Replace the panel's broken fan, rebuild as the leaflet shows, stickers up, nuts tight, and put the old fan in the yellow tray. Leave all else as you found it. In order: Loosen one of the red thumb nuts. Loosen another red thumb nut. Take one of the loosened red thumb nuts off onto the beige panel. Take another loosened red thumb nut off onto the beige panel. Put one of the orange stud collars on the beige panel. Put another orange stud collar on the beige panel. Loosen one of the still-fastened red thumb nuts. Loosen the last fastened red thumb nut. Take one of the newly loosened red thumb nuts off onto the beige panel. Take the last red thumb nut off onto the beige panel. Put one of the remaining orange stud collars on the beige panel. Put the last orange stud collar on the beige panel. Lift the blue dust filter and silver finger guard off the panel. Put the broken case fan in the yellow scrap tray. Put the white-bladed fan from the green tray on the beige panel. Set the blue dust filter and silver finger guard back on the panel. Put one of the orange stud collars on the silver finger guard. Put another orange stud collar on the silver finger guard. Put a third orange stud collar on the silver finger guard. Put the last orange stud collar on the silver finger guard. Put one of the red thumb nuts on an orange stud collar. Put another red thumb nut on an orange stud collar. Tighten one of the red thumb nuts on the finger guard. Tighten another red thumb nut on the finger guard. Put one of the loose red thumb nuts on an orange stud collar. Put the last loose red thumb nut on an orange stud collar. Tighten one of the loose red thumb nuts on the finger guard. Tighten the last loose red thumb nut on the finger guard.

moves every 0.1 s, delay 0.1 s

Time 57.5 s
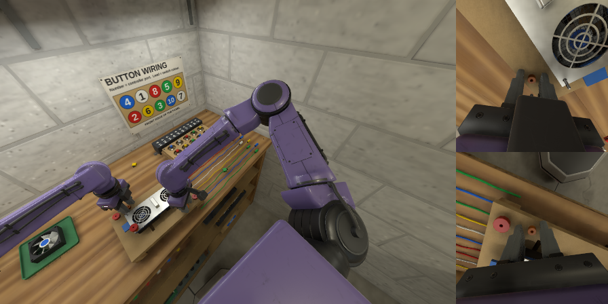C547 R461647317500600500487500401028e529550340 L404648316500600500503500400028e389574236

R500498500 L500498500
R500489500 L500488500
R500478500500501500500 L500477500500502500500
R500471500500508500500 L500469500500509500500
R500469500500515500508e509482494 L502468499500518500508
R496470504500525500500e506482492 L505470495500528500500e497493493
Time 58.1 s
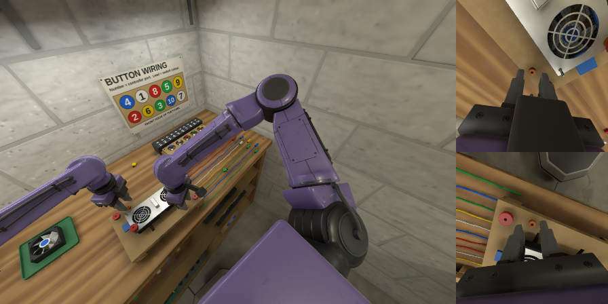C547 R461640317500600500481500402028e531546339 L404640316500600500497500400028e388571235

R491473510500531500500e501483491 L509474490500536500500e494496489
R480482522500534500500e490488491 L519482478500540500500e491499483
R471491533500535500500e481496493 L528491467500542500500e488501477
R465498540500535500500e473503494 L535498459500542500500e488504475
R464500541500534500500e471507494 L536501458499540500500e489505477
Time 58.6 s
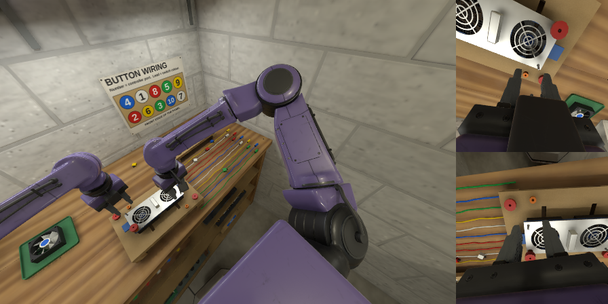C547 R453631326500600500437500422036e530540336 L412631307500600501443500418036e385569229

R469500536500529500500e474507494 L531501464499534500500
R476501528500523500500e479507495 L524502473499526500500
R485501517501514501500e487505497 L515502483499517499500
R492501510501508501500 L509502490499509499500
L504501495499504499500
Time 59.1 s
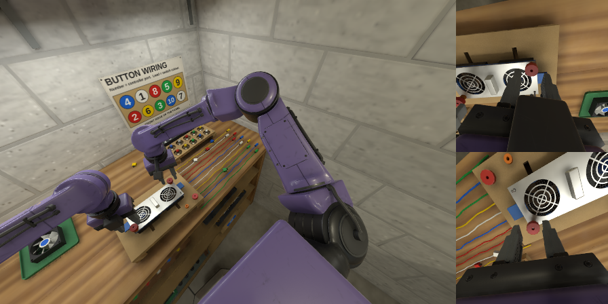C547 R442631339500600500413500451036e519543333 L423631294500600500413500451036e382571221

R499500502 L502500498500501500500
R500500500500500500500
hold
hold
R500504500 L500504500
R500508499 L500508501
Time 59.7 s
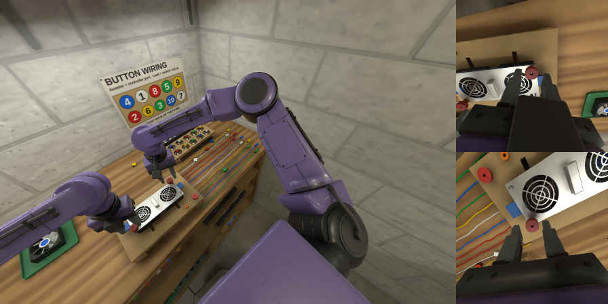C547 R441631339500600500412500452036e518543333 L423631294500600500412500452036e382571221

R500513499 L500513501
R500514499 L500514500
R500512500 L500512500
R500508500 L500508500
hold
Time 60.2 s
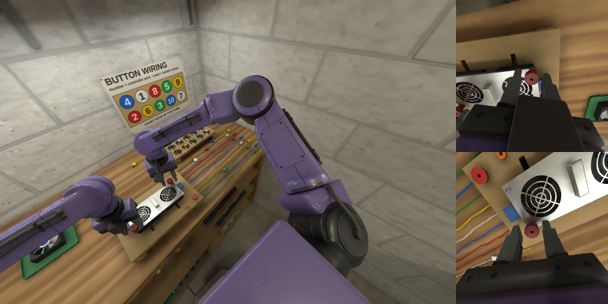C547 R441636339500600500412500452036e517545333 L424636294500600500412500452036e382573221

R500501500
hold
R500500500500500500464 L500500500500500500464
hold
hold
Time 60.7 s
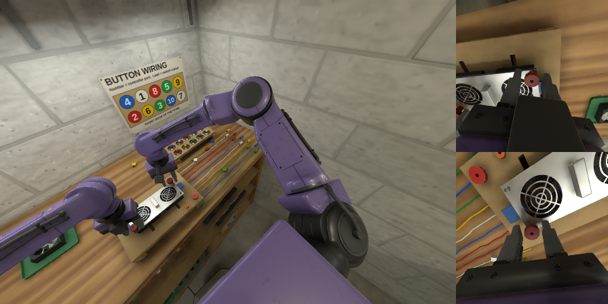C547 R441637339500600500412500452024e517545334 L423637294500600500412500452034e382573221

hold
R500500500500488500500 L500500500500488500500
R500500500500466500500e506511509 L500500500500466500500e502493501
R500500500500446500500 L500500500500446500500
R500500500500437500500e509520513 L501500500500437500500e502485501
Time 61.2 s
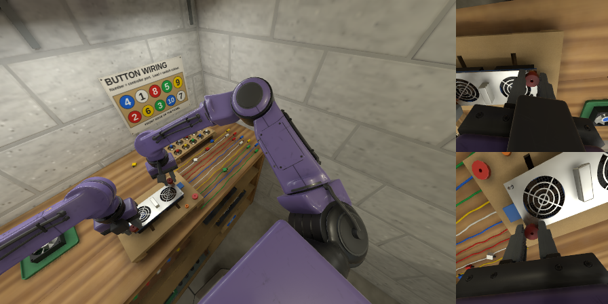C547 R441637339500600500426500432023e518548336 L423637294500600500426500432023e382571222

R500500500500434500500 L501500500500435500500
R500500500500434500500e508521511 L501500500500434500500e503484502
R500500500500434500500 L501500500500434500500
R499500500500434500500e506521509 L501500501500434500500e504484502
R499500500500434500500 L501500501500434500500
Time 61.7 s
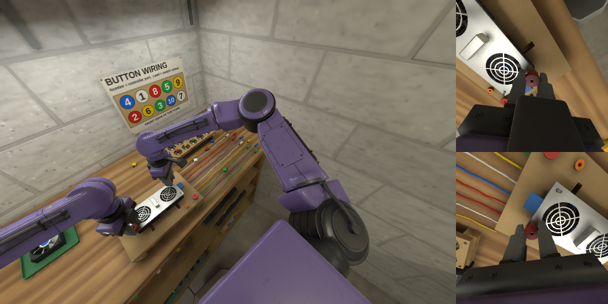C547 R442637339500600500509500400023e521555340 L423637294500600500509500400023e383565222

R499500500500434500500e505520506 L501500501500434500500e505482503
R499500500500434500500 L501500501500434500500
R499500500500434500500e504519505 L501500501501434500500e506482503
R499499500500434500500 L501500502501434500500
R499499500500434500500e503518504 L500500502501434500500e508481504
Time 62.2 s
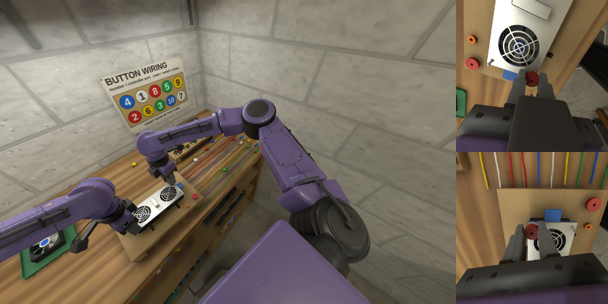C546 R441637340500600500590500456023e523563343 L423637294500600500590500456023e385556224

R500499499499435500500 L500500502501434500500
R500499499499434500500e502518502 L500500502501434500500e510480504
R500499499500434500500 L500500502500434500500
R500499499500434500500e501517501 L499500502500434500500e513479505
R500499499500434499500 L499500502500434500500
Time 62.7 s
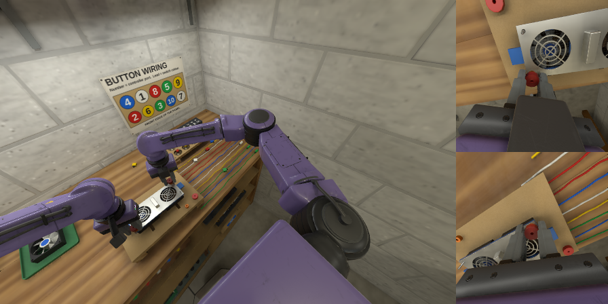C547 R441637339500600500584500554023e525571344 L424637293500600500584500554023e390547225

R500499499500434499500e500517500 L499500501500434501500e516478506
R500499499500434499500 L499500501500434501500
R500499500500434500500 L499500501500434501500e520478507
R500499500500447500500 L499500501500447501500
R500499500500468500500 L499500501500468501500
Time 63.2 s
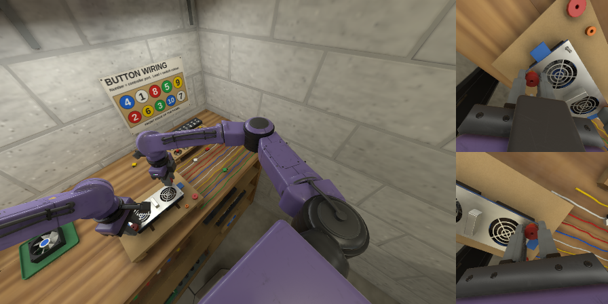C547 R441637339500600500497500600023e525578344 L424637294501600500497500600023e397537228

hold
L499500500
hold
hold
hold
hold
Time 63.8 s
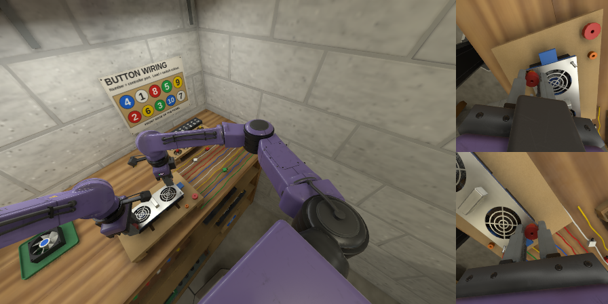C547 R441637339500600500470500595023e525580344 L424637294500600501469500595023e400533229

R499499499
hold
hold
R499498499500500500513 L499500500499501500513
hold
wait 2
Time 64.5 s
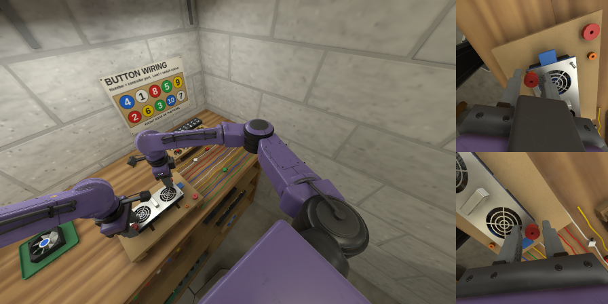C547 R441636339500600500470500595036e525579344 L424637294500600500469500595036e401534229

R501501501500504500500 L501500500500504500500
R501500500500523500500e500497500 L501500500500523500500e491508497
R500500500500545500500 L500500500500545500500
R500500500500560500500e499488500 L499500500500560500500e479522493
R499500500500564500500 L499500500500565500500
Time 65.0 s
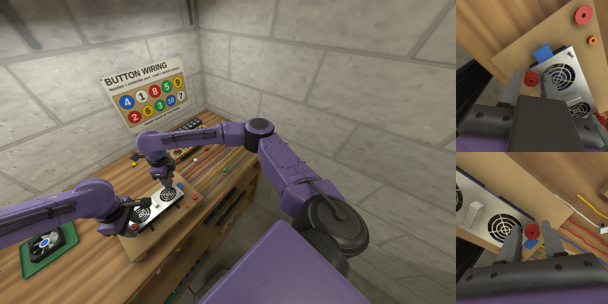C547 R441637339500600500514500599036e525577344 L424637294500600500513500599036e396538228

R500500500500565500500e499486499 L500500500500565500500e481525493
R500500500500566500500 L500500500500565500500
R501500500500566500500e498485499 L500500500500565500500e485524493
R500499500500566500500 L500500500500566500500
R500499500500565500500e498484498 L500500500500566500500e488523495
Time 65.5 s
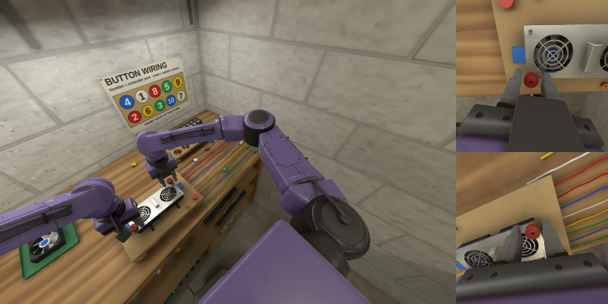C547 R441637339500600500587500549036e524571344 L423637294500600500587500549036e390546226

R500499500500565500500 L500500500500566500500
R501500500500566500500e497484497 L500500499500565500500e490522495
R501500500500566500500 L500500500500565500500
R500500500500566500500e497484496 L500500500500566500500e492521496
R500499500500565500500 L500500500500566500500
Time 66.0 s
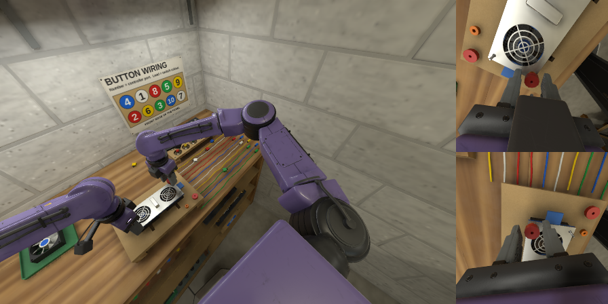C547 R441636339500600500587500451036e523563342 L424637294500600500587500451036e385556224

R500500499499565500500e495483494 L500500500500566500500e494520497
R500500500500566500500 L500500500500565500500
R500500500500566500500e495483493 L500500500500565500500e495520497
R500499500500566500500 L500500500501565500500
R500500500500566500500e494483492 L500500500501566500500e497519496
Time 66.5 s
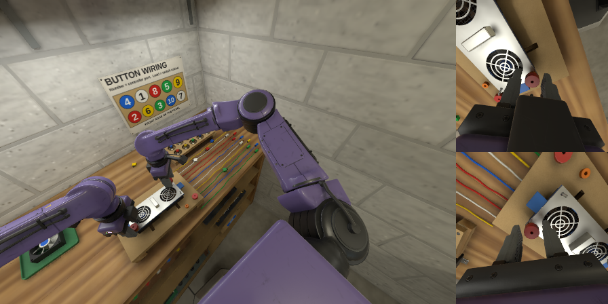C547 R441636339500600500504500400036e521555339 L424637294500600499504499400036e383564223

R500500500500565500500 L500500500500566500500
R500500500500565500500e493482489 L500500499500566500500e498518499
R500499500500562500500 L500500500500562500500
R501499500500543500500 L500500500500543500500
R500499500500521500500
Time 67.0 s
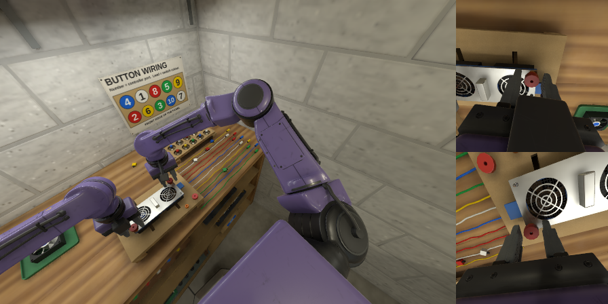C547 R441637339500600500418500442036e517547335 L423637294500600500418500443036e382572222

hold
R500500500500501500464 L501500500500501500464
hold
hold
R500500499
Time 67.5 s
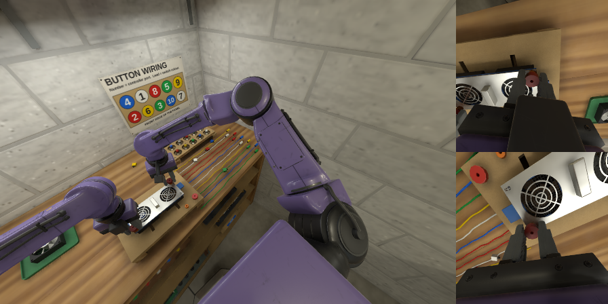C547 R441636339500600500412500452024e516545333 L423637294500600499412500452024e382573222

R500500499500496500500 L500500500501496500500
R500500499500477500500e505509507 L500500500501477500500e500497500
R500500499500455500500 L500500500501455500500
R500500499499440500500 L501500500500440500500e501488501
R500500499499434500500 L501500500500435500500
R500500499499433500500e508521511 L501500500500434500500e502484502
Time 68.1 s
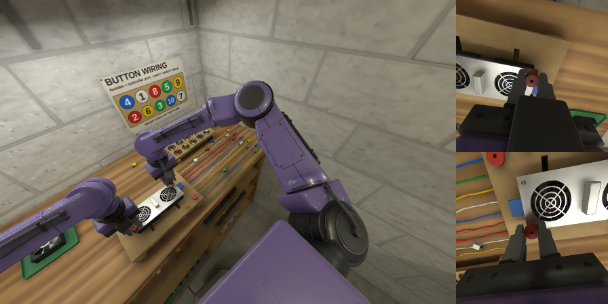C547 R441637339500600500449500414024e519551337 L423637294500600500450500413024e382569222

R500500499499433500500 L501500500500434500500
R500500499499434500500e507522510 L501500500500435500500e504484502
R500500499499434500500 L501500500500435500500
R500500499499434500500e506521508 L501500501500434500500e505483503
R500500499499433500500 L501500501500434500500
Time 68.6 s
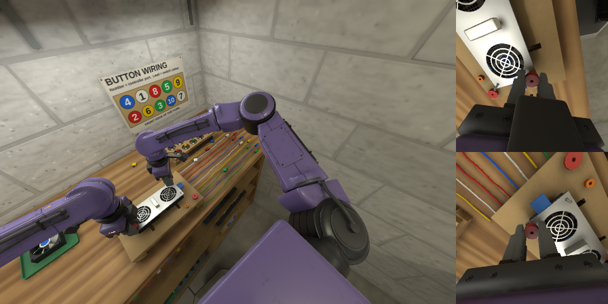C547 R441636339500600501538500408024e522558341 L423637294500600500539500408024e383563222

R500500499499433500500e504520506 L501500501500434500500e506482503
R500500500499433500500 L501500501500435500500
R500500500499434500500e503520504 L501500501500434500500e508481504
R499500500500434500500 L500500501500434500500
R499500500500434500500e502519503 L500500501500434500500e510480505
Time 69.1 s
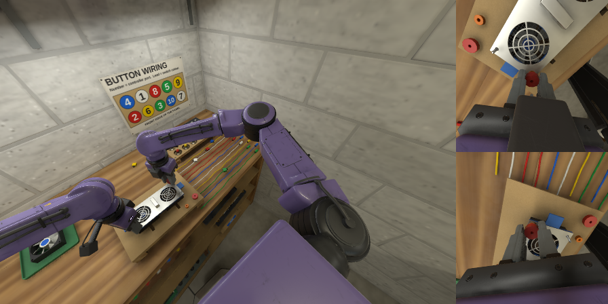C546 R441636339500600500599500485024e524566343 L423637294500600500599500486024e386554224

R499500500500434500500 L500500501500435500500
R499500500500434500500e501518502 L500500501500435500500e512479506
R499500500500434500500 L500500501500434500500
R499500500500434500500e501518501 L500500501500434500500e515479506
R499500500500434500500 L500500501500434500500
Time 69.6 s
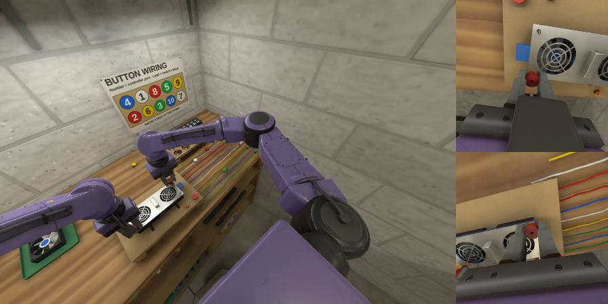C547 R441637339500600500564500577024e525574344 L423637294500600500564500577024e391544226

R499500500500433500500e500517500 L500500501500434500500e519478507
R499500500500437500500 L499500501500438500500
R499500500500456500500 L499500501500457500500
hold
L499500500500494500500
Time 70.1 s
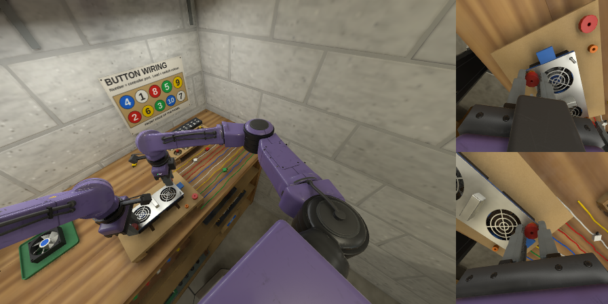C547 R441636339500600500472500596024e525580344 L423637294500600500472500596024e400534229

hold
hold
R499500499500500500513 L499500500500500500512
hold
hold
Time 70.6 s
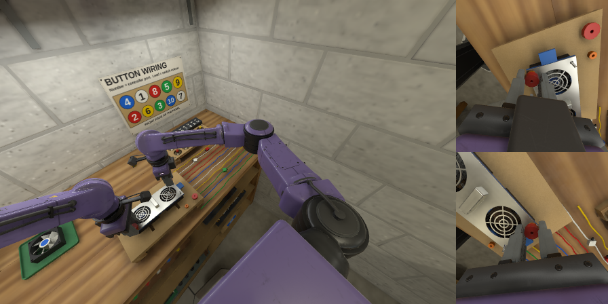C547 R441636339500600500470500595036e525580344 L423637294500600500470500595036e400534229

hold
R500499500500504500500 L501500500500504500500e496504499
R500500500500523500500e500498500 L501500500500523500500e490511497
R500500500500544500500 L500500500500545500500
R500500500500559500500e500488500 L499500500500560500500e481522494
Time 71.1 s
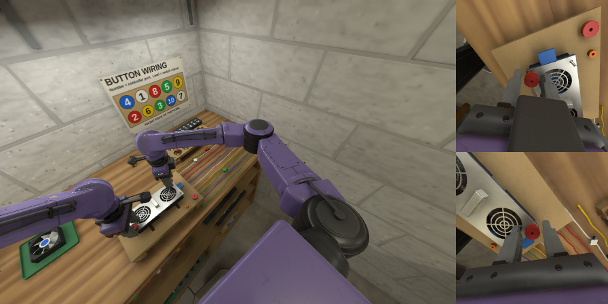C547 R441636339500600500485500599037e525579344 L423637294500600500485500599036e397536228

R500499500500565500500 L500500500500565500500e480524493
R501500500500566500500 L500500500500565500500
R500500500500566500500e498484499 L500500500500565500500e484524494
R500500500500565500500 L500500500500565500500
R500500500500566500500e497485498 L500500500500566500500e487524496
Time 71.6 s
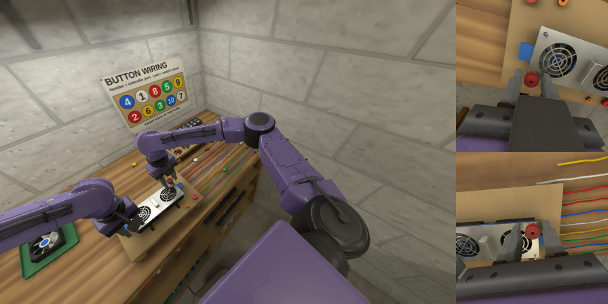C547 R441636339500600500568500573037e525573344 L424637294500600500568500573036e391545226

R500499500500566499500 L500500500500566500500
R500499500500566499500e497485497 L500500500500566500500e489522495
R500499500500565500500 L500500500500565500500
R501500500500565500500 L500500500500565500500e491521495
R501500500500566500500 L500500500501565500500
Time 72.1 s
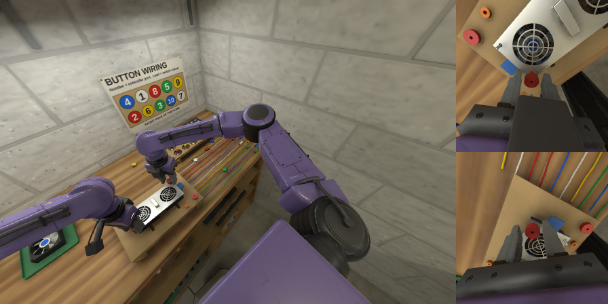C547 R441636339500600500598500480037e523566343 L424637294500600500598500480036e386555224

R500500500500566500500e496483495 L500500500501566500500e493521496
R500500500500566500500 L500500500500566500500
R500500500500565500500e495484494 L500500500500566501500e495519498
R500500500500566500500 L500500500500565501500
R500500500500566500500e494483492 L500500500500565500500e496519497
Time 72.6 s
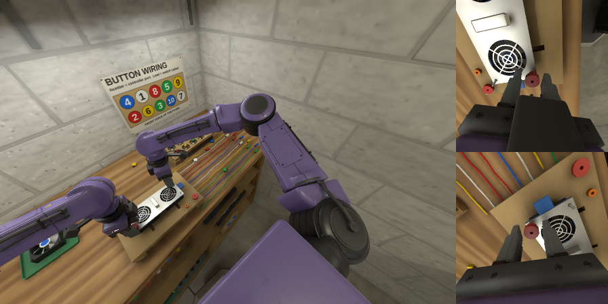C547 R441637339500600500534500406037e522557341 L424637294500600500534500406036e383563223

R500499500500566500500 L500500500500566500500
R500499500500565500500e494482490 L500500499500566500500e497519498
R500499500500565500500 L500500500500566500500
R501500500500562500500e493483489 L500500500500562500500e498518498
R501500500500543500500 L500500500500543500500
